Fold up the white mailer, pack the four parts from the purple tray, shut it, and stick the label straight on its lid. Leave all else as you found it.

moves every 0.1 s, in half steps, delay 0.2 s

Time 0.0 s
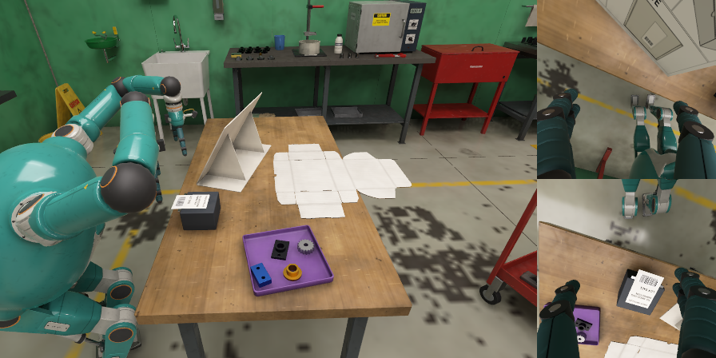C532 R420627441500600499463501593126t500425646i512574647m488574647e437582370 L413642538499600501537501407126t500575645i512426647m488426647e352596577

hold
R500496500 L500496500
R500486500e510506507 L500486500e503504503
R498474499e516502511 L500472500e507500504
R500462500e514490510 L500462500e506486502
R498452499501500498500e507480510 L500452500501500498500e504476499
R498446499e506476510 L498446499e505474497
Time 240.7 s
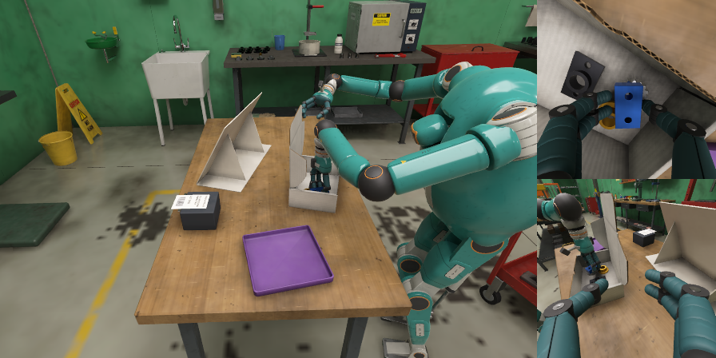C532 R549624564450538422416500554050t500466646i512533646m488533647e652612600 L548666486499600500523500403036t500528645i512474646m488474647e570612415

Lt500501500i500500501m500505500
Lt500496499i500503499m500503499
Lt500490497i500507498m500506498
Lt500485496i500510497m500509497
hold
Li500510497m500511497
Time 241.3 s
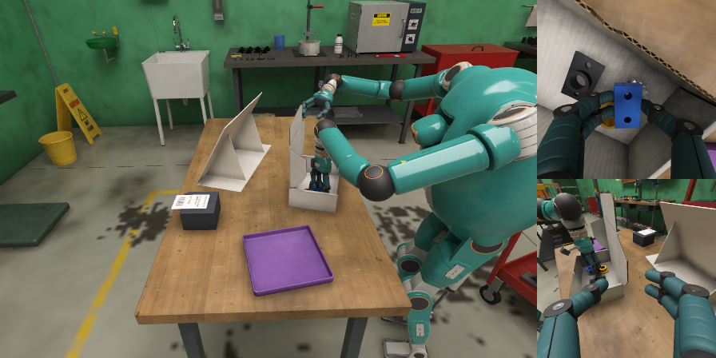C532 R549624564450538422416500554050t500466646i512533646m488533647e652612600 L548666486499600500523500403032t500526645i512476647m488477647e570612415

Lt500487496
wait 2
L500482500
L501466502499498498500
L502468516499486498500
L506486530499472498500
L508494539500466500500
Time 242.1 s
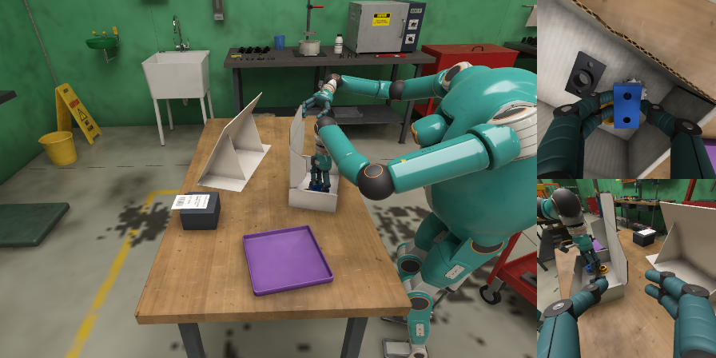C532 R549624564450538422416500554050t500466646i512533646m488533647e652611600 L548661487500600500525500403031t500525645i512476646m488477647e569610417

L509498541500464500500
L508500539500464500500
L506500540500464500500
L506500540501464502500
L509500541501464502500
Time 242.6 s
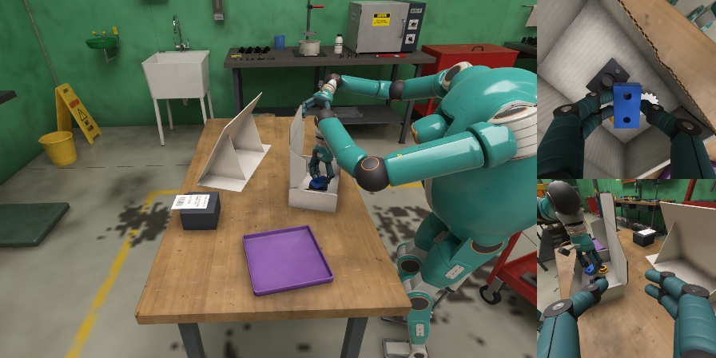C532 R549624564450538422416500554050t500466646i512533646m488533647e652612600 L551660497501600500555499416031t500525645i512476646m488477647e570611427

L509500541500464500500
L508500539500464500500
L508502539500464500500
L509500541500464500500
L507500542501466502500
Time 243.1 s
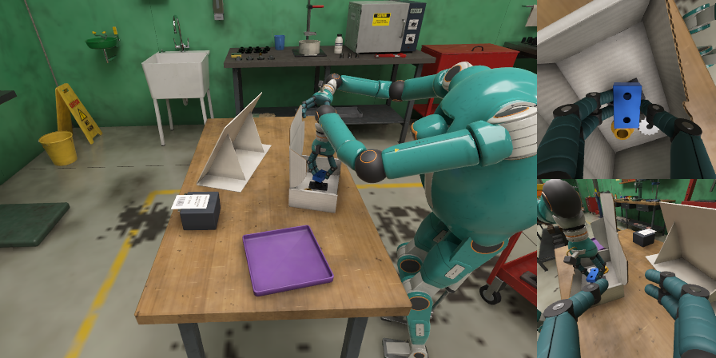C532 R549624564450538422416500554050t500466646i512533646m488533647e652612600 L553661508500600500579499439031t500525645i512476646m488477647e574611438

L506500540501466502500
L508506537500466500500
L507512533500470500500
L504522522500480500500
L501528510
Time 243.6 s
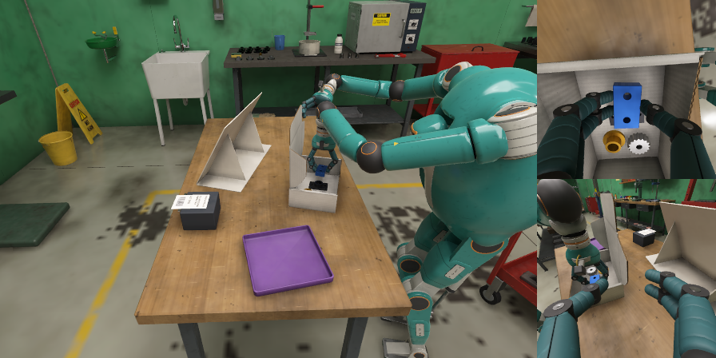C532 R549624564450538422416500554050t500466646i512533646m488533647e652612600 L555662519501600500595499468031t500525645i512476646m488477647e578611449

L501532504
L501532502
L500520500
hold
hold
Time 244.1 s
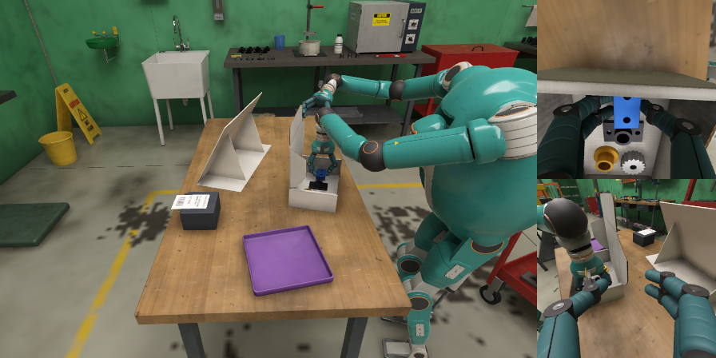C532 R549624564450538422416500554050t500466646i512533646m488533647e652612600 L555669521501600500596499473031t500525645i512476646m488477647e580613451

hold
L500500500
L500502500
L500506500
L500508500
L500508500
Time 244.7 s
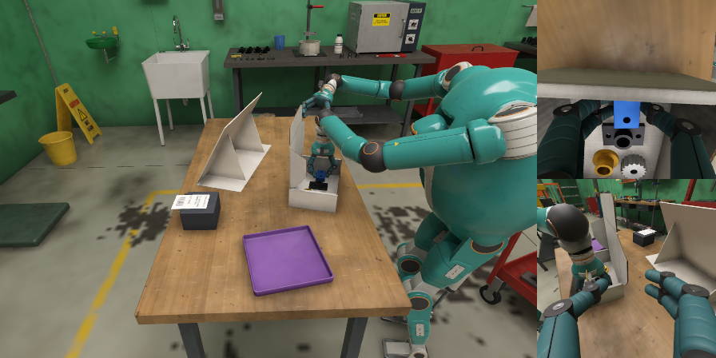C532 R549624564450538422416500554050t500466646i512533646m488533647e652612600 L555670521500600500596500473031t500525645i512476646m488477647e580613451

L500508500
L500500500
L500498500
hold
hold
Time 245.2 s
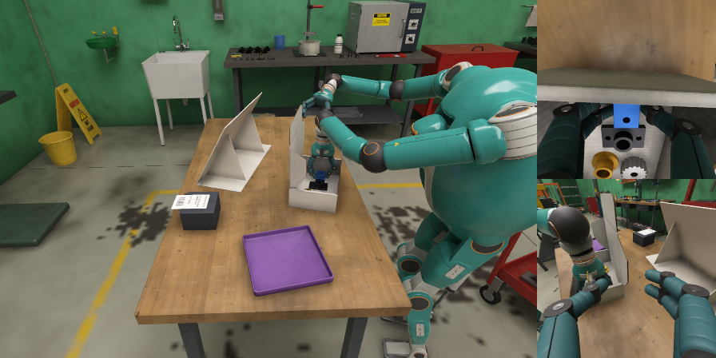C532 R549624564450538422416500554050t500466646i512533646m488533647e652612600 L555671521501600500596499473031t500525645i512476646m488477647e581613451

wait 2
Lt500490497i500507498m500509497
Lt500497499i500503499m500503499
Lt500501500i500499500m500499500
Lt500502500i500498500m500498500
Lt500503500i500497500m500497500
Lt500504500i500496500m500496500
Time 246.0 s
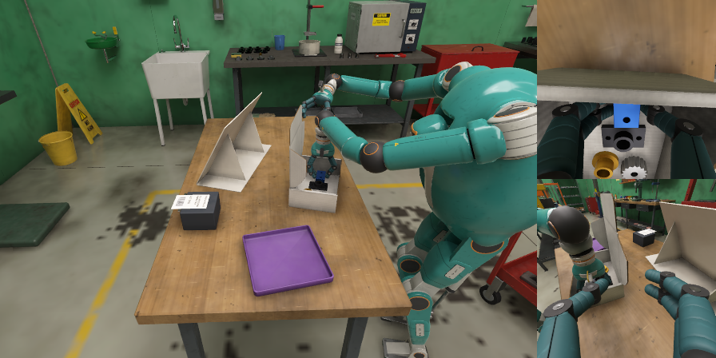C532 R549624564450538422416500554050t500466646i512533646m488533647e652612600 L555671521500600500596500473034t500527645i512475647m488475647e581613451

Lt500504500i500496500m500495500
hold
hold
hold
L500496500
L500474500
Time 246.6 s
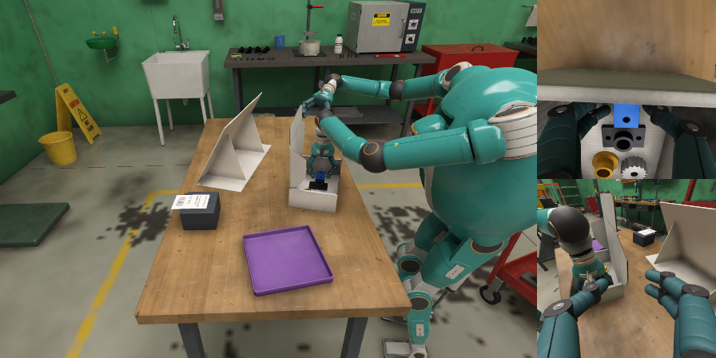C532 R549624564450538422416500554050t500466646i512533646m488533647e652612600 L555671521500600500596500473044t500531645i512470647m488470647e581613451

L500446500
L499418496
L499406490500504500500
L500416477500516500500e473466476
L500438463500530500500e466464459
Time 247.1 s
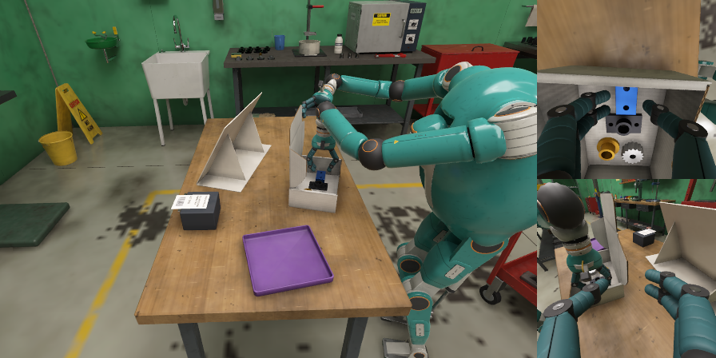C532 R549624564450538422416500554050t500466646i512533646m488533647e652611600 L555657521500600500596500473044t500531645i512470647m488470647e577608450

L503464458500536500500e464464450
L505480457500538500500e467462447
L505490457499538498500e472470449
L503488458499538498500e480482456
L505494457499540498500e484488457
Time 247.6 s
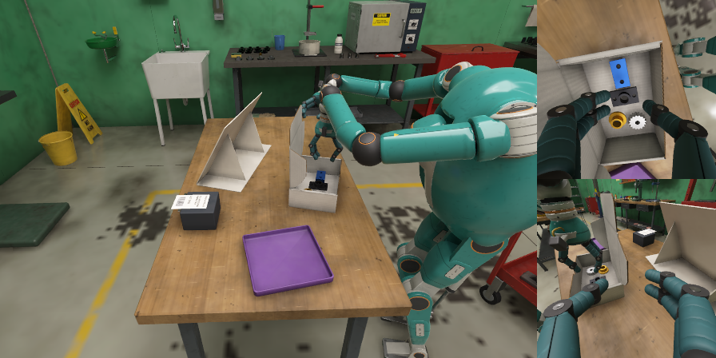C532 R549624564450538422416500554050t500466646i512533646m488533647e652612600 L556645510499600500584501447044t500531645i512470647m488470647e568599437

L505492457500540500500e483476453
L503490458500538500500e486476454
L504490451501536498500
L503488435505534495500
L501484419510528491500
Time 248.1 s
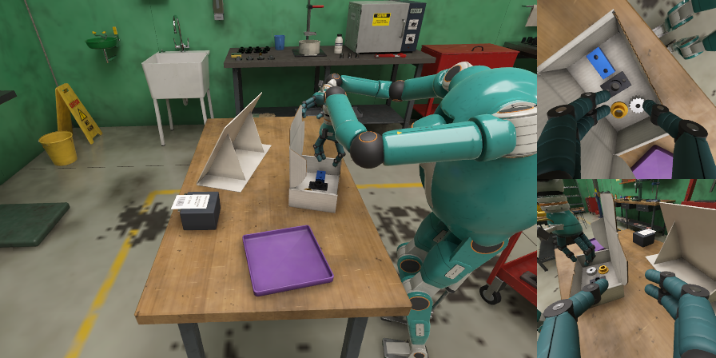C532 R549624564450538422416500554050t500466646i512533646m488533647e652612600 L557643499500600500560500420044t500531645i512470647m488470647e565595424

L498482416515506486500
L496484422518486481500
L495486433520474480500
L494488439518470481500
L495490441516470481500
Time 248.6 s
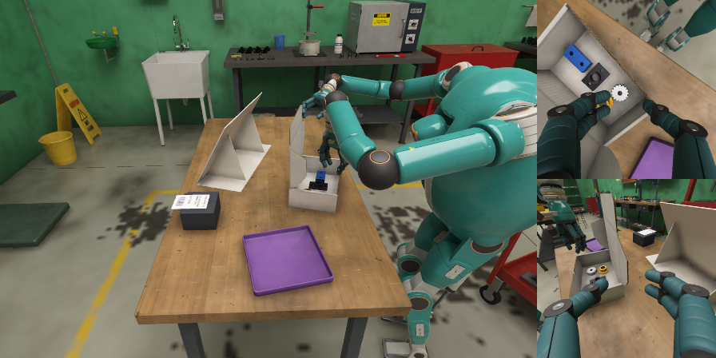C532 R549624564450538422416500554050t500466646i512533646m488533647e652612600 L557638479511598513554505416044t500531645i512470647m488470647e566598397

L495490443516470481500
L495490443516470481500
L496490445516470481500
L494490448516470483500
L494488452517470485500
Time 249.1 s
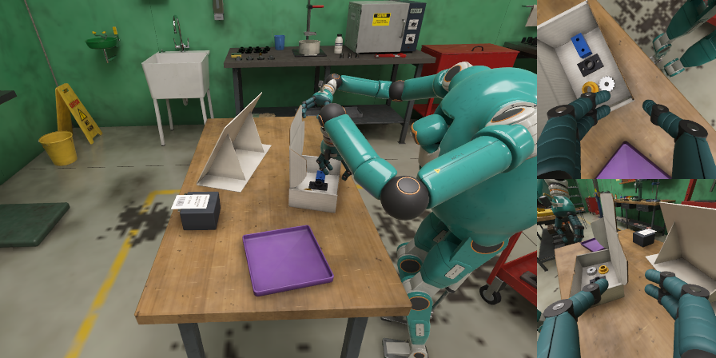C532 R549624564450538422416500554050t500466646i512533646m488533647e652612600 L556635464521592533576506436044t500531645i512470647m488470647e575601377

L491488459517468487500e540510446
L488488470516466490500
L486486479514466492500
L486484485515466494500
L485486491514464496500
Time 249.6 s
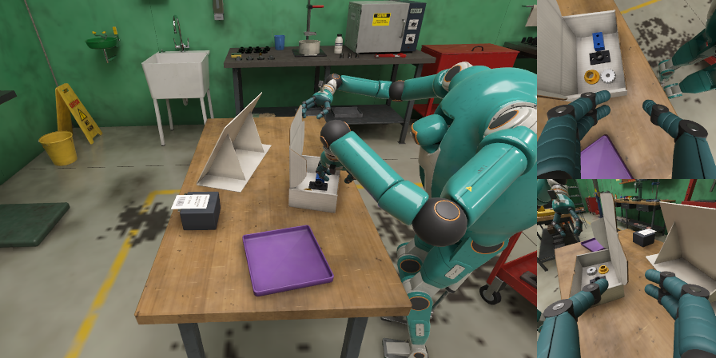C532 R549624564450538422416500554050t500466646i512533646m488533647e652612600 L554632453518583553592504462044t500531645i512470647m488470647e585602362

L482486496514464496500
L482484501512464499500
L482484503513464501500
L481484505513462501500
L481484507511462501500
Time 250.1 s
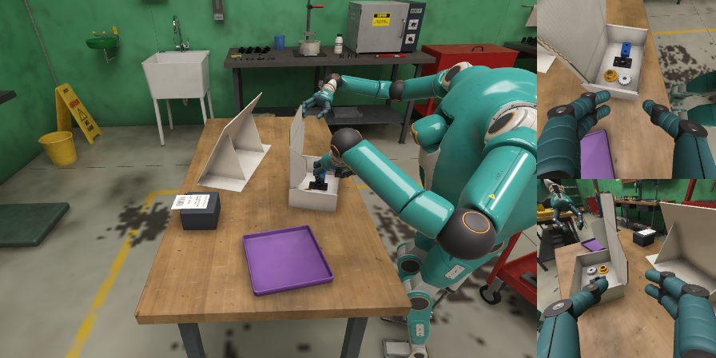C532 R549624564450538422416500554050t500466646i512533646m488533647e652612600 L549627452500575566600504495044t500531645i512470647m488470647e592602355

L482484509511464501500
L482484509513464501500
L482486509513462501500
L480484509511462501500
L480484509511462501500
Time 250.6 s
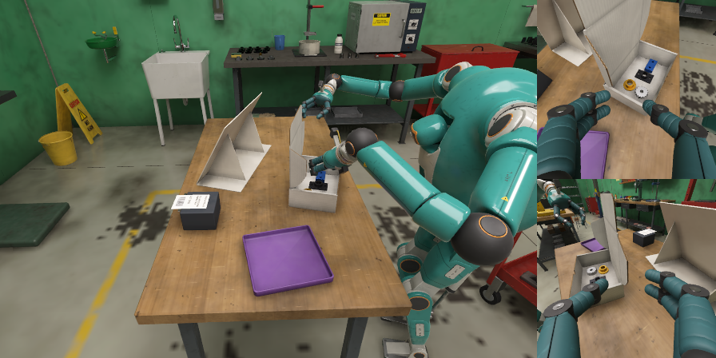C532 R549624564450538422416500554050t500466646i512533646m488533647e652612600 L543623454476567570595503530044t500531645i512470647m488470647e595601352

L482484509511466501500
L489490505508478500500
hold
hold
hold
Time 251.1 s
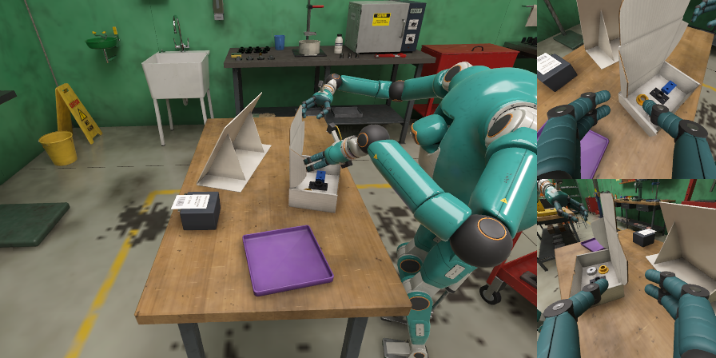C532 R549624564450538422416500554050t500466646i512533646m488533647e652612600 L539619456457561566584500554044t500531645i512470647m488470647e595603353

R494468470488496509500t500505500i500496500m500495500
R487434441476492519500
R484424430473490522500t500505500i500496500m500495500
R482432430477492521500t500501500i500499500m500499500
R479454435483494515500t500505499i500497500m500496499
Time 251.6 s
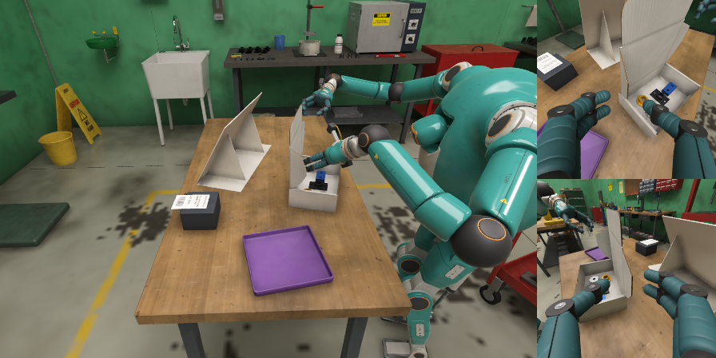C532 R547615556450524417414498551043t500470646i512530646m488530647e648616597 L539619456457561566584500554044t500531645i512470647m488470647e595603353

R475474438490496509500t500501500m500499500
R473494443495498503500t500504499m500497500
R471502444t500499500m500500501e472504480
R469506444e470500481
R472506448m500501500
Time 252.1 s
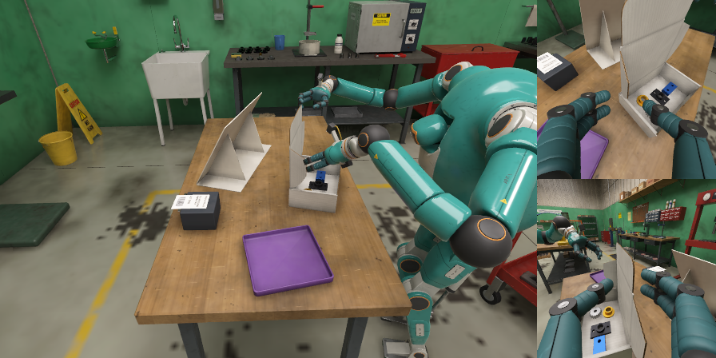C532 R541606539453510413412496547036t500474645i512527646m488526646e640619591 L539619456457561566584500554044t500531645i512470647m488470647e595603353

R483506467
hold
R500500500
hold
hold
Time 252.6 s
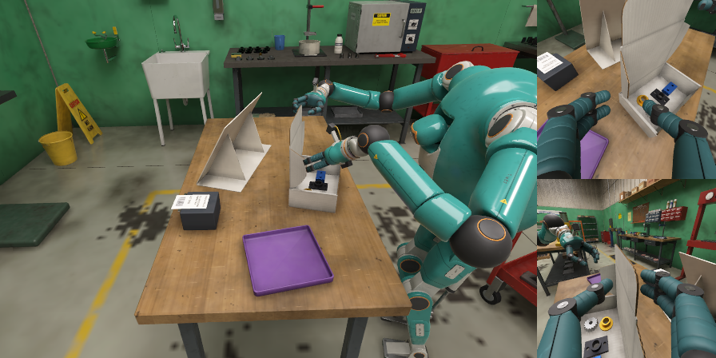C532 R536607530452510413412495547038t500473645i512527646m488527647e636620588 L539619456457561566584500554044t500531645i512470647m488470647e595603353

hold
Rt500504500i500496500m500495500
hold
Rt500504500i500496500m500495500
Rt500504500i500496500m500495500
Rt500504500i500496500m500495500
Rt500504500i500496500m500495500
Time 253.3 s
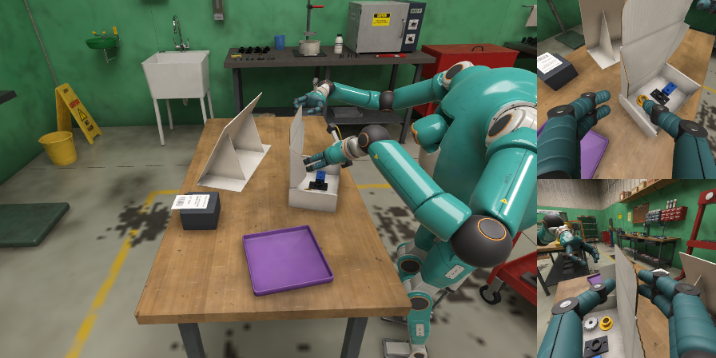C532 R536607530452510413412495547028t500477645i512523646m488522647e636620588 L539619456457561566584500554044t500531645i512470647m488470647e595603353

Rt500504500i500496500m500495500
Rt500504500i500496500m500495500
Rt500504501i500496501m500495500
Rt500504501i500496501m500495500
Rt500504500i500495500m500495500
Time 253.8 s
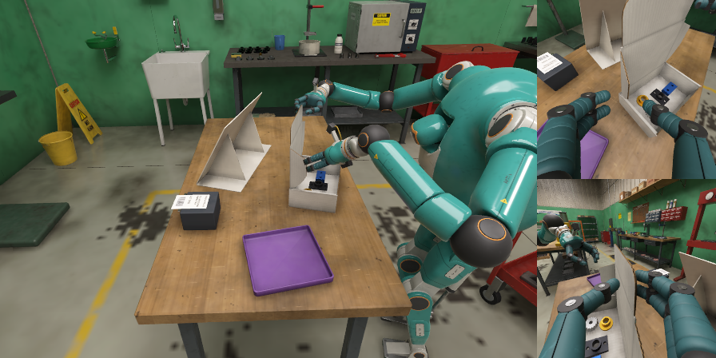C532 R536607530452510413412495547016t500483645i512517646m488515647e636620588 L539619456457561566584500554044t500531645i512470647m488470647e595603353

Rt500506500i500494500m500494500
Rt500506500i500494500m500494500
Rt500505500i500494500m500494500
Rt500506500i500494500m500495500
Rt500502499i500498499m500498499
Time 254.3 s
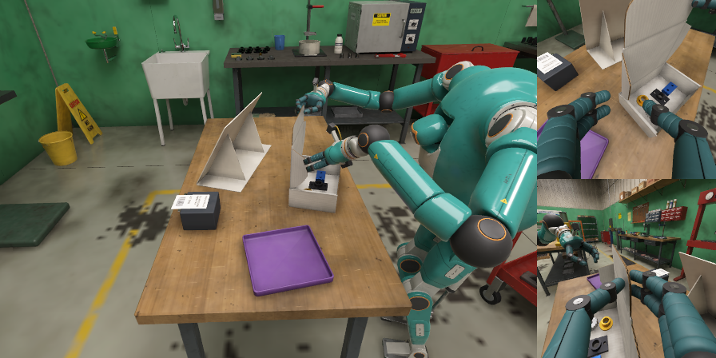C532 R536607530452510413412495547002t500490646i512510647m488508647e636620588 L539619456457561566584500554044t500531645i512470647m488470647e595603353

Rt500508496i500495497m500493496
Rt500514493i500490495m500488494
Rt500517491i500487494m500485493
hold
Rt500516491
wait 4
R501500502
hold
hold
R505500503506498513500
R509502502513496526500
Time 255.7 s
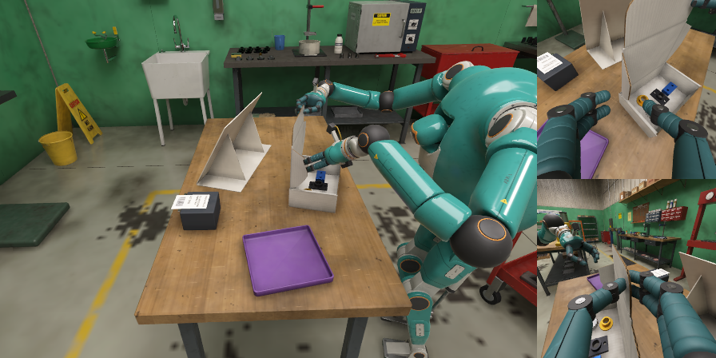C532 R536607530452510413412495547000t500493645i512507646m488507647e636620588 L539619456457561566584500554044t500531645i512470647m488470647e595603353

R512502499516494531500
R512504499516494531500
R512506499517494533500
R510508499517494533500
R510510499519494532500t500516492i500485493m500488494
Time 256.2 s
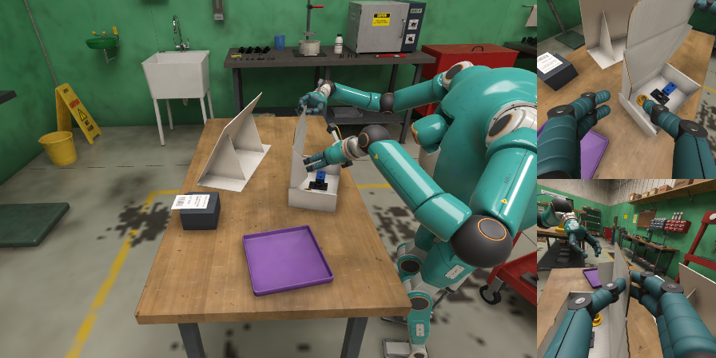C532 R539607530454509412414469541000t500492645i512509647m488505646e637623586 L539619456457561566584500554044t500531645i512470647m488470647e595603353

R508512500519492532500
R508514500517492533500
R508516500517494533500i500482492m500490495
R506520500519494532500
R506522500519494532500e503506497
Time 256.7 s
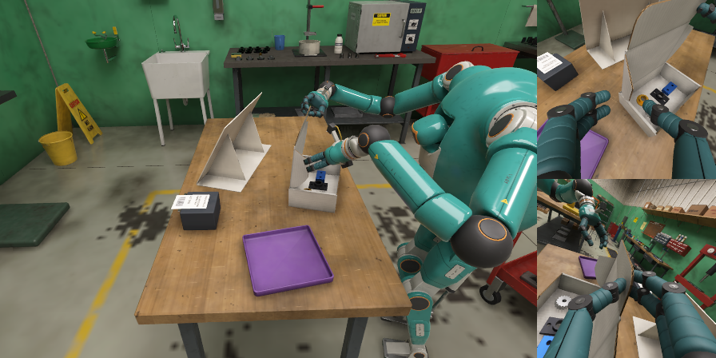C532 R542608529458508410426439529000t500492645i512511647m488504646e637626584 L539619456457561566584500554044t500531645i512470647m488470647e595603353

R504524501519494532500e503508497
R504526501519494532500e502510493
R502526501517494533500e502512491
R502524501517496533500t500514493m500487494
R502524501517498533500
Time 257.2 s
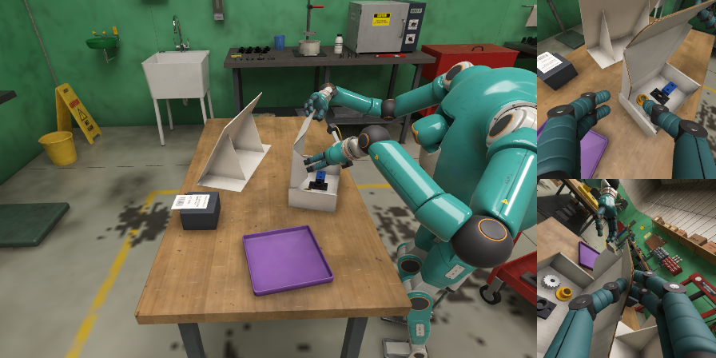C532 R544611528461509408448416514000t500494645i512511647m488506647e637628582 L539619456457561566584500554044t500531645i512470647m488470647e595603353

R501522502517498533500
R501522502517496533500
R501522502517498533500
R499522502517498533500
R499522502515498533500
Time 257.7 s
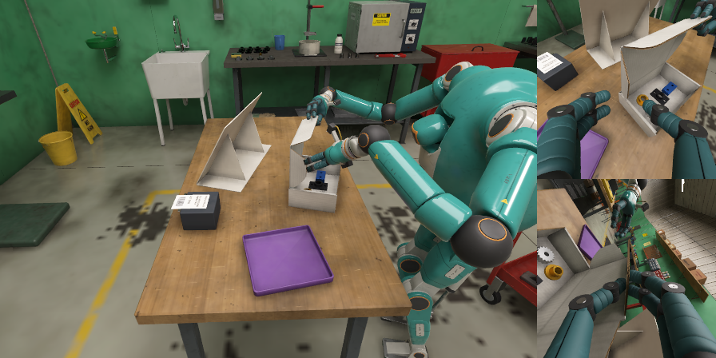C532 R544615528461509408477403500000t500493645i512509646m488507647e638632580 L539619456457561566584500554044t500531645i512470647m488470647e595603353

R497522503515498533500t500515492i500485493
R497522503517498533500
R495520503517496533500
R495520503517496533500
R493520504515498533500
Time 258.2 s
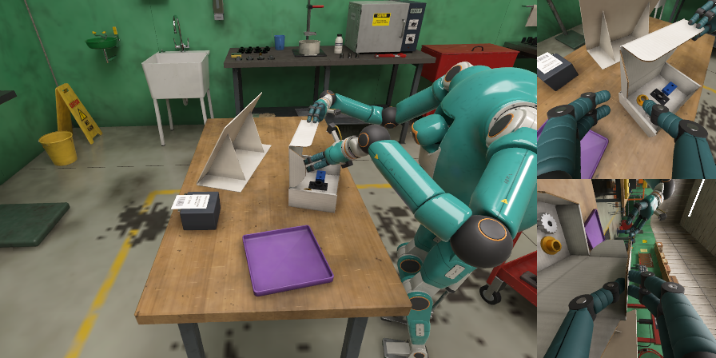C532 R544619528461509408509401486000t500493645i512509646m488507647e638634577 L539619456457561566584500554044t500531645i512470647m488470647e595603353

R493520504515498533500
R493520504515498533500
R492518502514498531500
R494514502511498518500
R497508503
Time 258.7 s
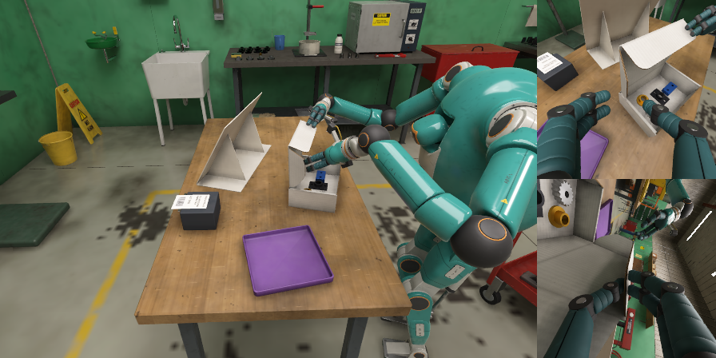C532 R543622529461509408539412475000t500493645i512509646m488507647e637636573 L539619456457561566584500554044t500531645i512470647m488470647e595603353

R499506502502500499500
hold
R501504502499500496500t500512494i500489495m500489495
R506500500493502483500t500504499i500496499m500496499e509498512
R514494498490504470500t500499500i500501500m500501500
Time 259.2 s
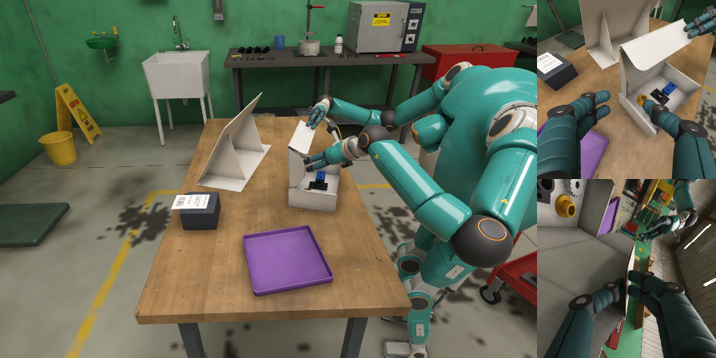C532 R542623529461509408544415473000t500493645i512509646m488507647e636636573 L539619456457561566584500554044t500531645i512470647m488470647e595603353

R514492496486504464500t500498500i500502500m500502500
R510490497484502463500t500497499i500503499m500503499
R506490498484502463500t500496499i500503499m500503499
R504488499486502462500t500488500i500511499m500512499
R502486499486504462500t500483500i500519499m500519499
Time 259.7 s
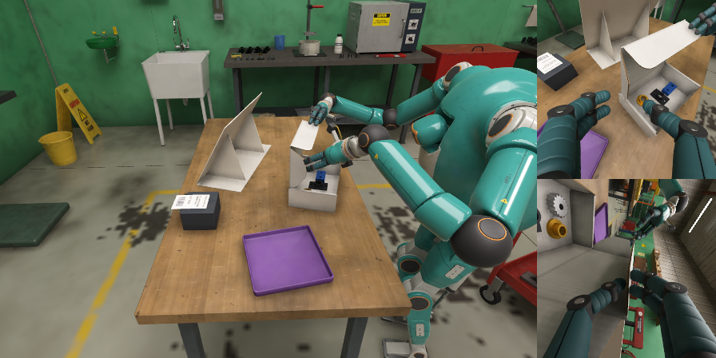C532 R545620528461509408516403483006t500489645i512514647m488512647e639635577 L539619456457561566584500554044t500531645i512470647m488470647e595603353

R500486500484504463500i500519499m500518499
R499486498484502465500i500515499m500508500
R500486500484502465500i500503500
R500484500484504465500i500495501m500498501
R498486501484504465500i500492501
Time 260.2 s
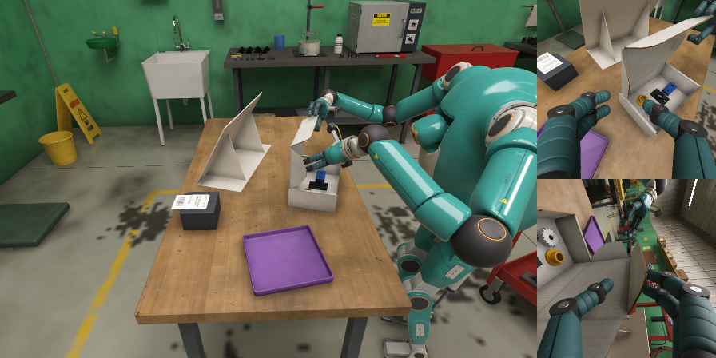C532 R546616528461510408482402497042t500473645i512535646m488529646e639633580 L539619456457561566584500554044t500531645i512470647m488470647e595603353

R498488501485502467500
R502488506486502469500m500499500e502484516
R512490530491502480500
R523492554
R526498568498502494500
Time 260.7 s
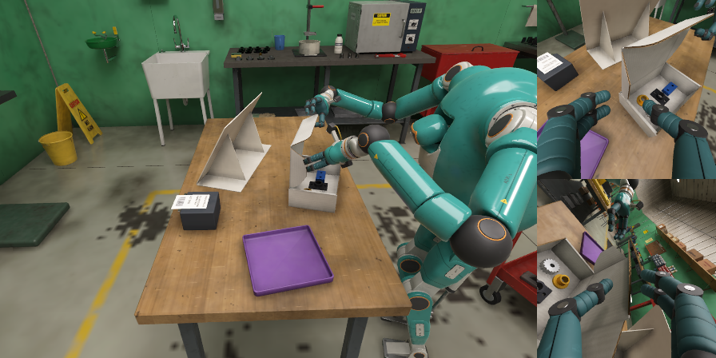C532 R546613530461510408455411509038t500472645i512527647m488527647e640629583 L539619456457561566584500554044t500531645i512470647m488470647e595603353

R524500568497504488500
R518504559494508479500
R511510549494512470500
R507512544493514467500
R506514540491514465500
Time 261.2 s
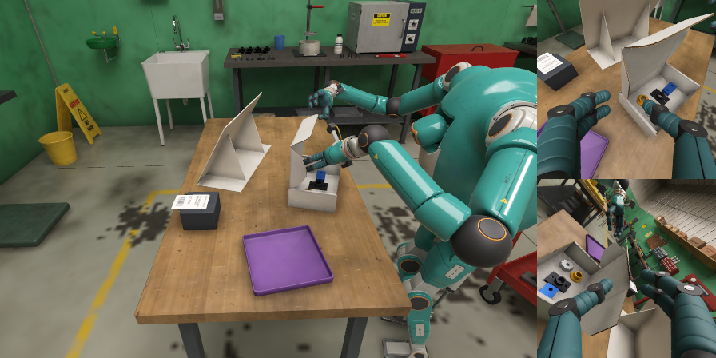C532 R552613547457513411443419516038t500472645i512527647m488527647e648626590 L539619456457561566584500554044t500531645i512470647m488470647e595603353

R506514540491514465500
R504514540493514465500
R503514534493514465500
R501514527491514465500e514476521
R499514519491514465500
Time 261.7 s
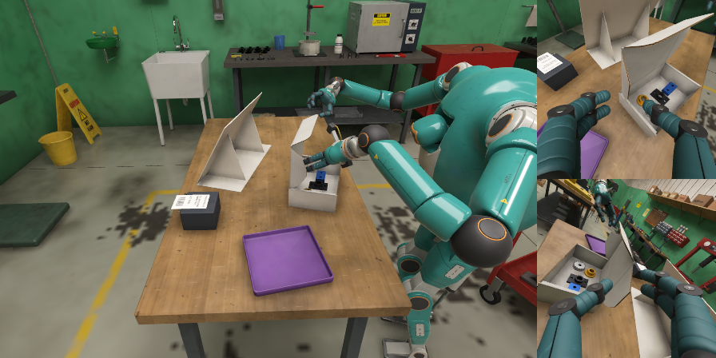C532 R553617558451521416423443530038t500472645i512527647m488527647e653622595 L539619456457561566584500554044t500531645i512470647m488470647e595603353

R497512513493514465500
R496512509493512467500
R493514506491512467500
R493514504491514465500
R493512504493514465500
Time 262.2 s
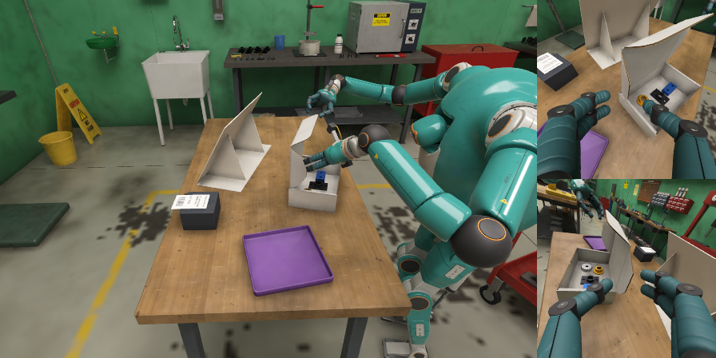C532 R552621561449531420414472544038t500472645i512527647m488527647e655616599 L539619456457561566584500554044t500531645i512470647m488470647e595603353

R495512503493514465500
R495512503493514467500
R496508501495508481500
R498504501498502494500
hold
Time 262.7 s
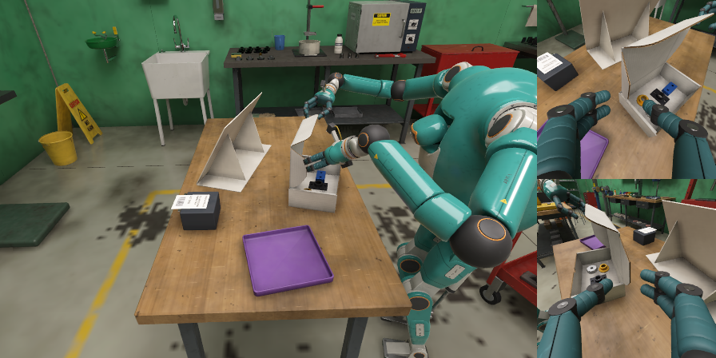C532 R551624562450541424417500555038t500472645i512527647m488527647e653611601 L539619456457561566584500554044t500531645i512470647m488470647e595603353

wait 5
R499500498
hold
hold
hold
R496506485500502500500 L491512513500502500500t500499500i500501500m500502499
R491514467501504498500 L481524524498506501500t500494499i500505499m500505499
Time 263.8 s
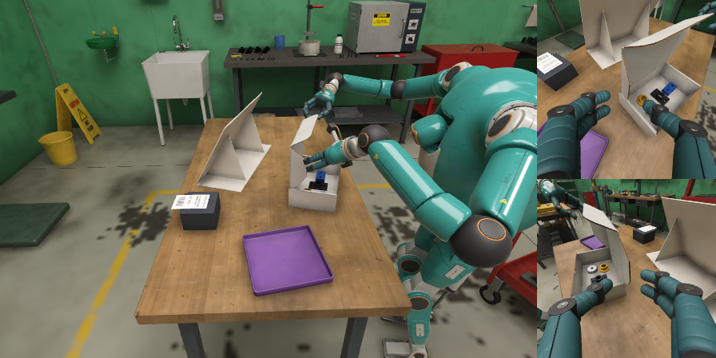C532 R551624562450541424416500555038t500472645i512527647m488527647e653611601 L539619456457561566584500554044t500531645i512470647m488470647e595603353

R486518464501504498500 L478528526t500498500i500502500m500502500
R484514471 L481524524500502500500t500494499i500505499m500505499
R483514474 L486522524t500499500i500501500m500501500
R483514474 L486522524t500501500i500500501
R483516474 L486522524t500502501i500499501m500499501
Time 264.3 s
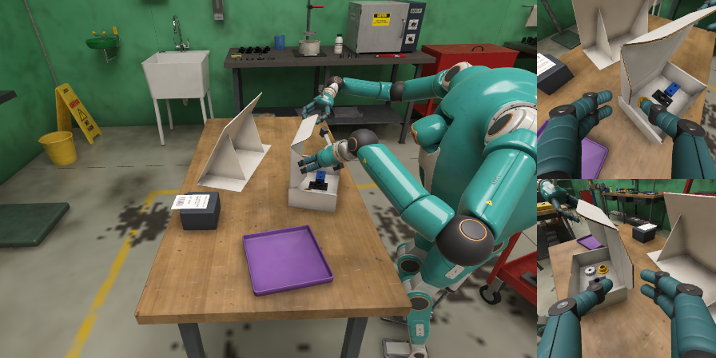C532 R548628555449542425418500557038t500472645i512527647m488527647e651614599 L534625462459562567586500552035t500527645i512474646m488474646e591609359

R483516474 L486522524
R481512476 L485522523
R483512475e483502492 L487522522
R490510484 L493512514
L497504505
